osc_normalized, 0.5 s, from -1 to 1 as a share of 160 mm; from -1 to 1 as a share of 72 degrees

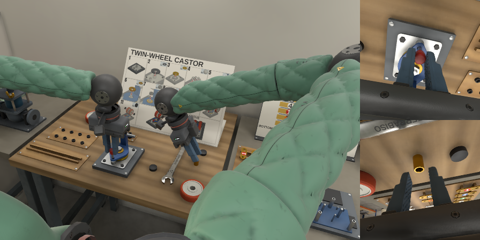R 684 -285 43, -11 -49 -87, 97 -23 0, 27. L 630 -19 79, 0 0 -100, 23 97 0, 15. Base. Camera -45 -251 665, 83 3 -56, 8 -100 6

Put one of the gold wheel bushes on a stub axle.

[0.004, 0.004, -0.117, 0.000, 0.000, 0.000, 0.52, 0.006, -0.004, -0.042, 0.000, 0.000, 0.000, 0.83, 0.000, 0.000, 0.000]
